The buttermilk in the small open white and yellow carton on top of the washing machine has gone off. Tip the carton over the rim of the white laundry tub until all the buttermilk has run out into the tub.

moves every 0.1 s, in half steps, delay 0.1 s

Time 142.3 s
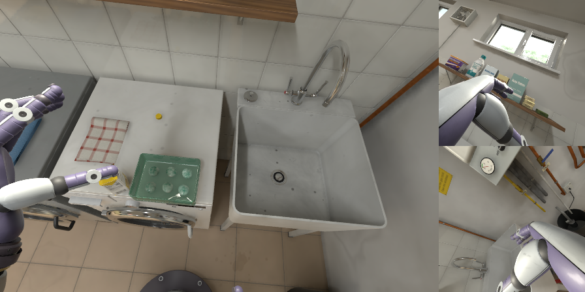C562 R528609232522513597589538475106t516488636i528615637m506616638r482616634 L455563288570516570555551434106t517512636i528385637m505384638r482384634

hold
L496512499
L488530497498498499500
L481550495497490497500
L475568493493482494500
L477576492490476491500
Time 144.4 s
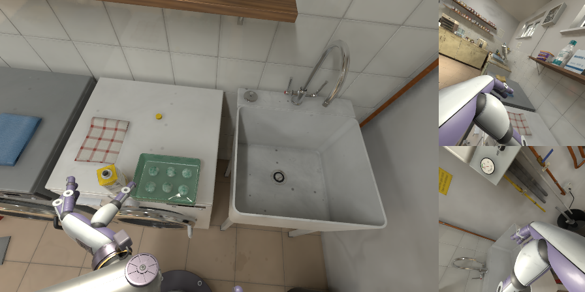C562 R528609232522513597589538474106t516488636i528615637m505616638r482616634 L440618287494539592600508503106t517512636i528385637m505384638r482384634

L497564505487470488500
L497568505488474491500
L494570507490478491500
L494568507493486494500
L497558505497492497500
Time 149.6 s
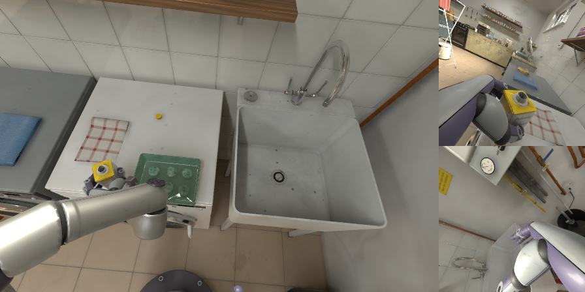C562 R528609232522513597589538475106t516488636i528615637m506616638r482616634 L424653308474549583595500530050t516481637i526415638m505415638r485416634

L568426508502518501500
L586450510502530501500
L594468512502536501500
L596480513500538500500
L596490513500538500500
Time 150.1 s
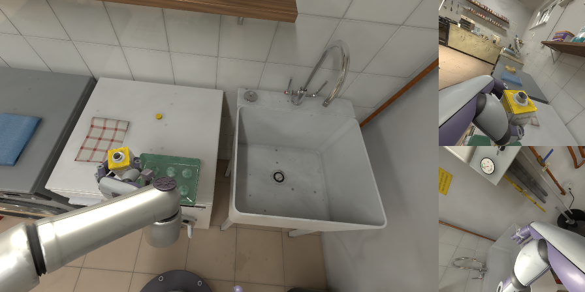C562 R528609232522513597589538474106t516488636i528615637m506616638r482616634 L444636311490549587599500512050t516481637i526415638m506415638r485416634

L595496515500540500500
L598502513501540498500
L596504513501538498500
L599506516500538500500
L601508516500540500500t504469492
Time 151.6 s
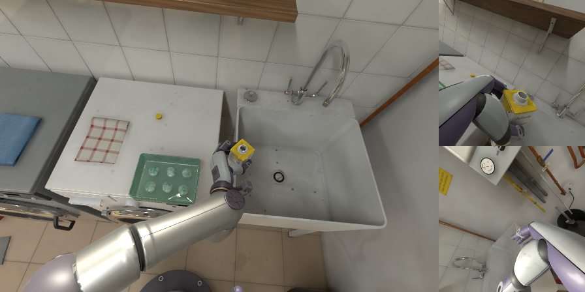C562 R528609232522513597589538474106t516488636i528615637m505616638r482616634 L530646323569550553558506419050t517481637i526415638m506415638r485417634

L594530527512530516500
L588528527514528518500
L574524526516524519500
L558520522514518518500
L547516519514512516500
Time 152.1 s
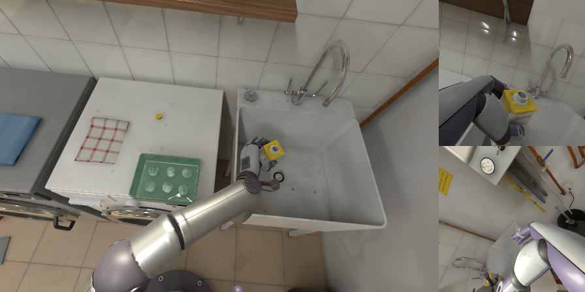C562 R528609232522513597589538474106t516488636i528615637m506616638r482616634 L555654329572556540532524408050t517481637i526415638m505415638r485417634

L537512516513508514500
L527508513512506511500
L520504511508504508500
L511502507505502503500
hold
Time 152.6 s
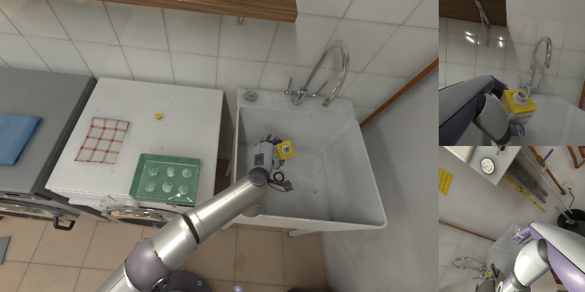C562 R529609232522513597589538474106t516488636i528615637m505616638r482616634 L565658332568561540521537409050t517481637i526415638m506415638r485417634

hold
L498496499
hold
L500496500501500502500
L499498502506500508500
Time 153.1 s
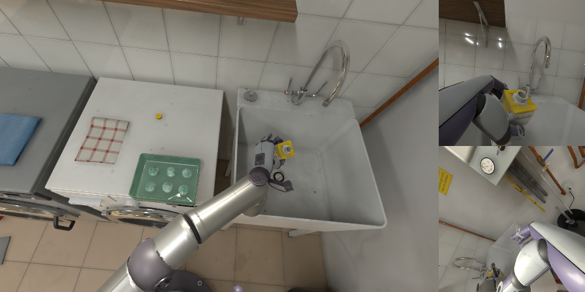C562 R529609232522513597589538475106t516488636i528615637m506616638r482616634 L565658333568561541521538410050t517481637i526415638m506415638r485417634

L497500505512502516500
L496500507519504522500
L496500509523504525500
L497500510522504526500t501469492
L497500512523502529500
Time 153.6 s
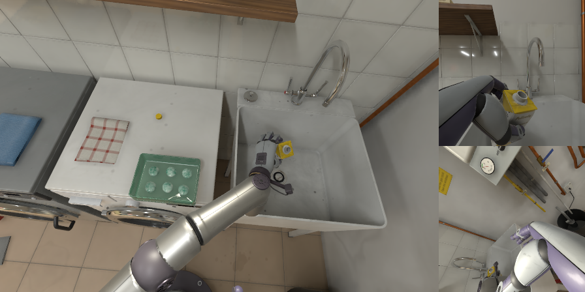C562 R529609232522513597589538475106t516488636i528615637m505616638r482616634 L564659335559565548512551415050t518481637i526415638m506416638r485417634

L499498510523502529500
L499500510523502531500
L499498510523502531500
L502498509523502531500
L502498509523502531500
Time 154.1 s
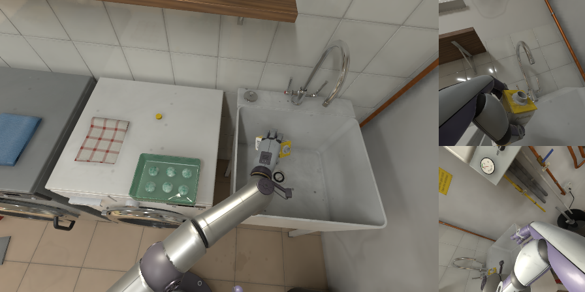C562 R528609232522513597589538475106t516488636i528615637m505616638r482616634 L563659338542567561493569428050t518482637i526415638m505416638r485418634

L500496508521502530500
L500496508521502530500t501467492i498519497m500512497
L500494506523502531500
L501496504523500531500
L501492504523500529500
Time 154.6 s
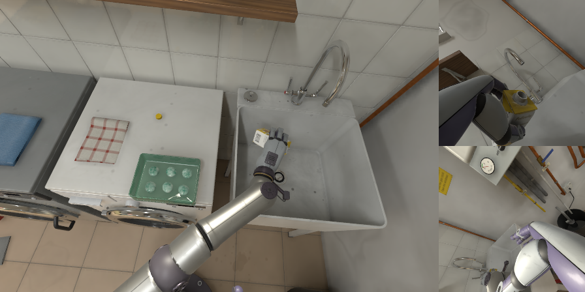C562 R529609232522513597589538475106t516488636i528615637m505616638r482616634 L563659341526564573473577442050t518482637i525416638m506416638r485418634

L501494502523502529500t501465491i498519496m500512497
L499490502523502529500
L500488500523502531500
L502488501523502531500
L502484501525500529500
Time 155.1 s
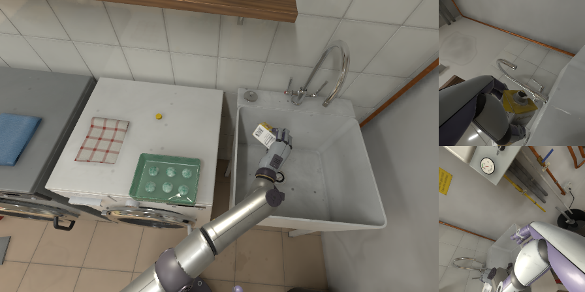C562 R529609232522513597589538475106t516488636i528615637m505616638r482616634 L562656343509550586449576461049t519482637i525416638m506417638r486419634

L500482500526500527500
L500478500526500527500
L502478501526498527500
L502480499524498527500
L503480497523498529500
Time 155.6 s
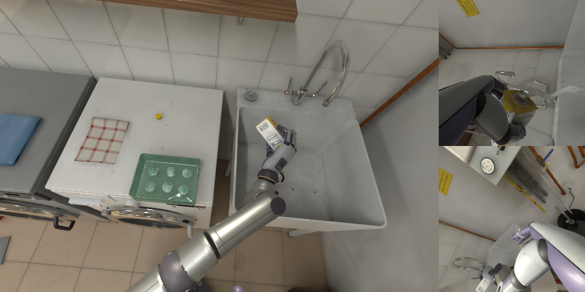C562 R529609232522513597589538475106t516488636i528615637m506616638r482616634 L562651343498529596429567478049t519482637i525416638m505417638r486419633

L505480495525498529500
L508484492525500529500
L509484490526500527500
L511486488524498527500
L512488487524498527500
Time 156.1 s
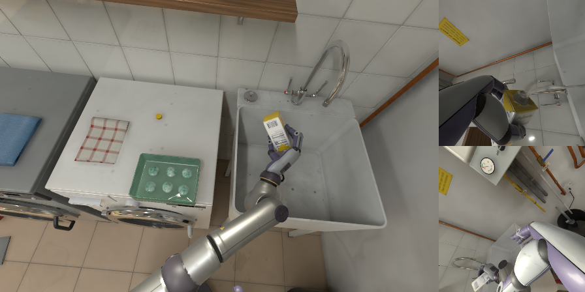C562 R528609232522513597589538475106t516488636i528615637m506616638r482616634 L563645342492504600414550491049t519482637i525416638m506417638r486419633

L512484487526498527500
L512482487526498527500
L512482487526498527500
L512478487524496525500
L512478487525496523500
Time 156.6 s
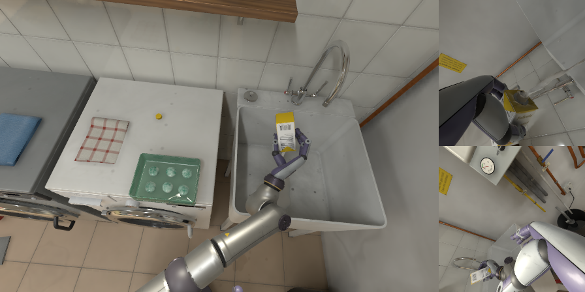C562 R529609232522513597589538475106t516488636i528615637m505616638r482616634 L566641338492481598405530498049t519482637i525416638m505417638r486419633

L512478487524498521500
L509480488520498518500
L509482488519498515500
L507484489517498513500
L504484493513498512500
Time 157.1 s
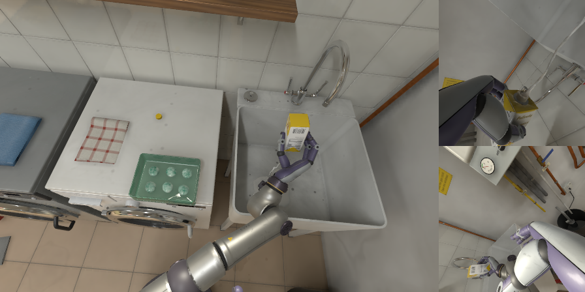C562 R529609232522513597589538475106t516488636i528615637m505616638r482616634 L570634334495459591401511499049t519482637i525416638m505417638r486419633

L504486493510498509500
hold
hold
hold
hold
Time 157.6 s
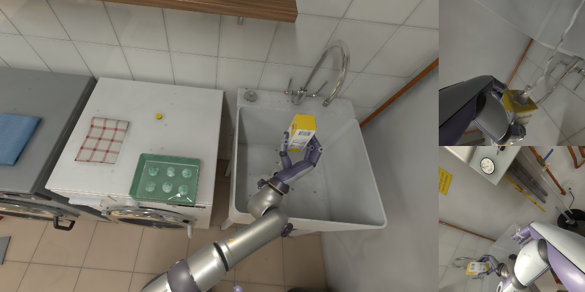C562 R528609232522513597589538475106t516488636i528615637m505616638r482616634 L571631332497450587400504498049t519482637i525416638m505417638r486419633

hold
hold
hold
hold
hold
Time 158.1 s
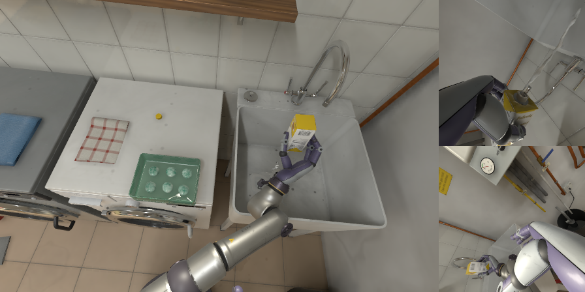C562 R529609232522513597589538475106t516488636i528615637m506616638r482616634 L571631332497450587400504498049t519482637i525416638m505417638r486419633

hold
hold
hold
hold
hold
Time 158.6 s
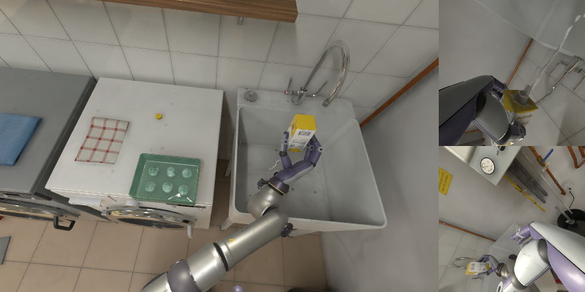C562 R529609232522513597589538475106t516488636i528615637m505616638r482616634 L571631332497450587400504498049t519482637i525416638m505417638r486419633

hold
hold
hold
hold
hold
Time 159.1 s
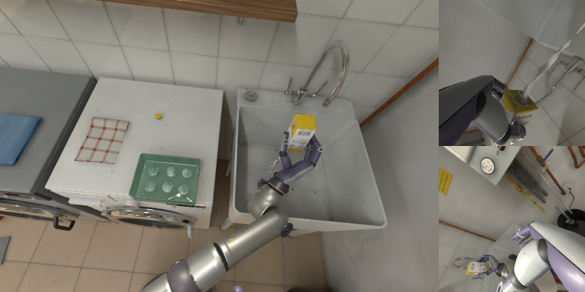C562 R529609232522513597589538475106t516488636i528615637m506616638r482616634 L571631332497450587400504498049t519482637i525416638m506417638r486419633

hold
hold
hold
hold
hold
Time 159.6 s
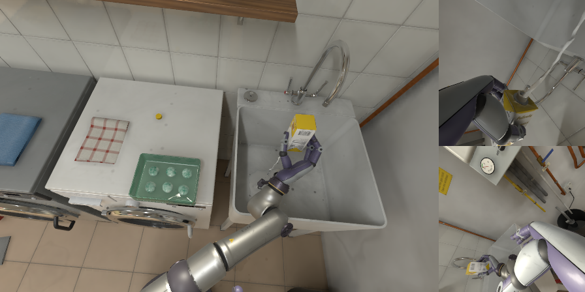C562 R529609232522513597589538475106t516488636i528615637m506616638r482616634 L571631332497450587400504498049t519482637i525416638m505417638r486419633

hold
hold
hold
hold
hold
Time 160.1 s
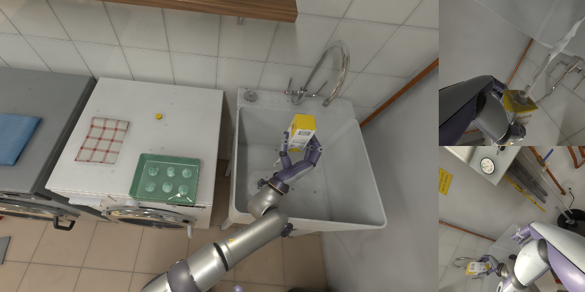C562 R529609232522513597589538475106t516488636i528615637m505616638r482616634 L571631332497450587400504498049t519482637i525416638m505417638r486419633

hold
hold
hold
hold
hold
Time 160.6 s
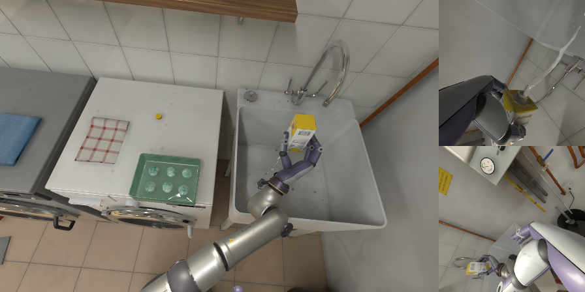C562 R529609232522513597589538475106t516488636i528615637m505616638r482616634 L571631332497450587400504498049t519482637i525416638m505417638r486419633

hold
hold
hold
hold
hold
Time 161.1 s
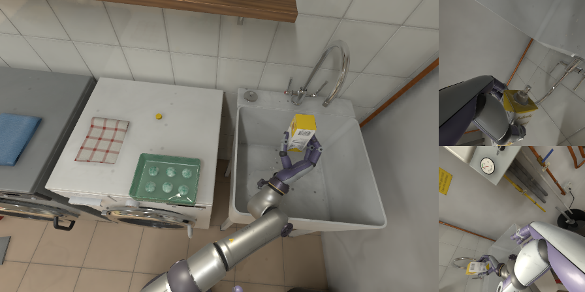C562 R529609232522513597589538475106t516488636i528615637m506616638r482616634 L571631332497450587400504498049t519482637i525416638m505417638r486419633

hold
hold
hold
hold
hold
